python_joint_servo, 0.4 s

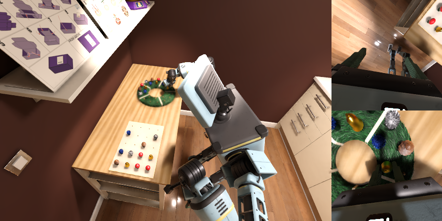R joints 90 118 -87 107 -104 56 -114, 247 -715 871, 12 -32 -94, -93 -38 1, 30. L joints 143 63 -83 125 117 -106 67, 364 277 1104, 1 0 -100, 0 -100 0, 110. Torso joints 400. Base. Camera 499 458 1837, -14 -66 -73, -98 18 3
right.servo_j([1.563, 2.052, -1.520, 1.864, -1.817, 0.981, -1.991])
right.gripper.move(0.030)
left.servo_j([2.497, 1.099, -1.456, 2.183, 2.043, -1.857, 1.166])
left.gripper.move(0.110)
torso.move(0.400)
base.move(0.000, 0.000, 0.000)

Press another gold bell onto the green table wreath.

right.servo_j([1.562, 2.055, -1.505, 1.868, -1.810, 0.997, -1.994])
right.gripper.move(0.043)
left.servo_j([2.496, 1.102, -1.457, 2.184, 2.042, -1.856, 1.163])
